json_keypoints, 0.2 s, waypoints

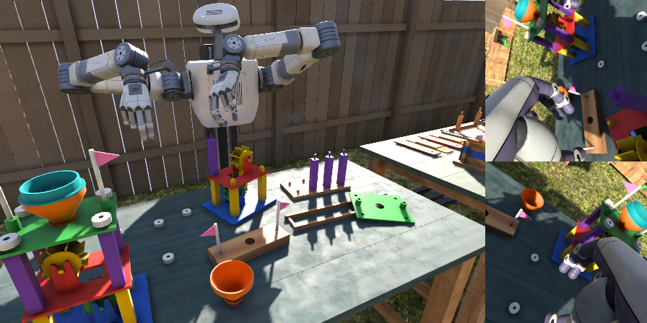R 481 -320 301, 0 0 -100, 100 0 0, 53, tips 15 13 124, 24 80 125, 6 81 126, -10 40 66, -21 39 60. L 474 -84 315, 25 20 -95, -62 79 1, 43, tips 15 -17 124, 24 -76 125, 6 -76 125, -10 -40 66, -21 -39 59. Base. Camera 1282 -266 529, -89 24 -40, 28 96 -4
{"right": {"points": [481.3, -320.6, 421.5, 444.5, -320.3, 301.6, 517.0, -320.3, 301.3], "thumb": [15.2, 12.9, 124.3], "index": [23.6, 80.3, 125.4], "middle": [6.1, 80.6, 125.7], "ring": [-9.8, 40.3, 65.8], "little": [-21.3, 39.3, 59.8]}, "left": {"points": [444.7, -108.6, 429.1, 454.9, -59.2, 315.7, 494.0, -109.0, 315.2], "thumb": [14.8, -17.4, 124.2], "index": [24.0, -75.7, 124.9], "middle": [6.1, -76.0, 125.2], "ring": [-9.9, -40.2, 66.0], "little": [-21.1, -38.5, 59.4]}, "base": [0.0, 0.0, 0.000]}

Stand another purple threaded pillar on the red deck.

{"right": {"points": [480.5, -320.7, 421.8, 443.9, -320.3, 301.9, 516.6, -320.3, 301.7], "thumb": [15.3, 13.0, 124.3], "index": [23.6, 80.9, 125.4], "middle": [6.1, 81.2, 125.7], "ring": [-9.8, 40.3, 65.9], "little": [-21.1, 39.3, 59.8]}, "left": {"points": [444.2, -108.8, 429.5, 454.2, -59.1, 316.1, 493.7, -109.3, 315.6], "thumb": [14.9, -17.9, 123.9], "index": [24.0, -76.2, 124.9], "middle": [6.1, -75.9, 125.2], "ring": [-9.9, -40.2, 65.6], "little": [-20.9, -38.7, 59.0]}, "base": [1.8, -16.1, 0.081]}
